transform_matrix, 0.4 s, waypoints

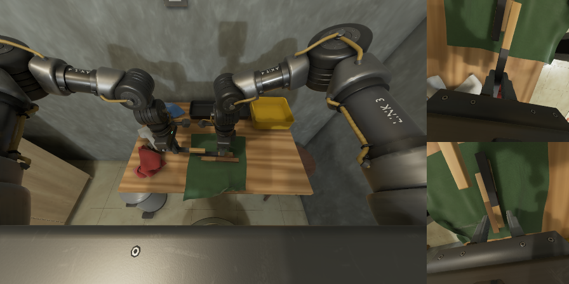R 459 -37 69, 0 1 -100, 100 -6 0, 37. L 443 156 90, -1 -15 -99, -100 6 0, 14. Base. Head 0 55. Camera 122 1 601, 57 0 -82, 0 -100 0
right matrix: 0.061 0.998 -0.001 0.459 0.998 -0.061 0.005 -0.037 0.005 -0.001 -1.000 0.069; gripper: 0.037
left matrix: -0.057 -0.998 -0.005 0.443 -0.987 0.057 -0.148 0.156 0.148 -0.003 -0.989 0.090; gripper: 0.014
base: 0.000 0.000 0.000
head: 0.001 0.961

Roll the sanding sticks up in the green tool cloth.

right matrix: 0.061 0.998 -0.003 0.527 0.998 -0.061 0.005 -0.110 0.005 -0.003 -1.000 0.064
left matrix: -0.056 -0.998 -0.006 0.442 -0.988 0.057 -0.147 0.144 0.147 -0.002 -0.989 0.090; gripper: 0.007
